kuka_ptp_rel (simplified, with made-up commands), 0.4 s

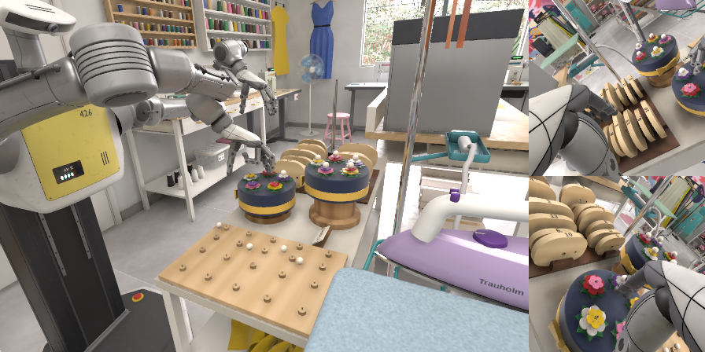R joints 109 11 -83 88 -110 71 -95, 482 250 143, -1 0 -100, 93 38 -1, 101, tips 9 -9 133, 25 108 136, 7 110 135, -11 43 71. L joints -10 78 50 114 -94 96 -167, 402 502 270, 0 0 -100, -100 0 0, 104, tips 9 10 133, 25 -112 135, 6 -113 135, -11 -113 131. Torso joints 581. Base. Camera 831 -468 452, -36 85 -38, 93 37 -5

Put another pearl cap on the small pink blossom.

R: PTP_REL {A1 -1.26, A2 5.71, A3 -0.72, A4 4.76, A5 -0.26, A6 -1.27, A7 -1.29}
R: GRIP(72.1)
R: SET_thumb({thumb_x 2.2, thumb_y 12.9, thumb_z 0.7})
R: SET_index({index_x -0.4, index_y -12.6, index_z 0.0})
R: SET_middle({middle_x 0.0, middle_y -11.6, middle_z 0.1})
